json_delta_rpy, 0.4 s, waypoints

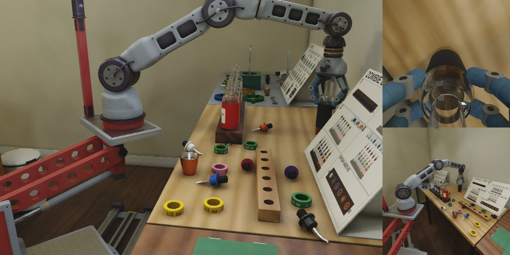R 831 -530 129, 1 0 -100, -28 96 0, 39, tips 19 -27 145, 18 28 146, -18 27 145, -18 -27 145. Base. Camera -188 -1155 400, 55 77 -31, 81 -58 -1

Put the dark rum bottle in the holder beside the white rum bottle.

{"arm": {"position": {"x": -2.4, "y": 15.9, "z": 28.3}, "rotation": {"roll": 0.0, "pitch": 0.0, "yaw": -7.0}, "grip": 0.19, "thumb": {"thumb_x": -0.6, "thumb_y": 32.1, "thumb_z": -15.0}, "index": {"index_x": 0.0, "index_y": -46.2, "index_z": -25.0}, "middle": {"middle_x": 0.0, "middle_y": -45.1, "middle_z": -24.0}, "ring": {"ring_x": 0.0, "ring_y": 45.5, "ring_z": -25.0}}, "base": {"forward": 0.4, "left": 0.3, "turn_left": 0.0}}
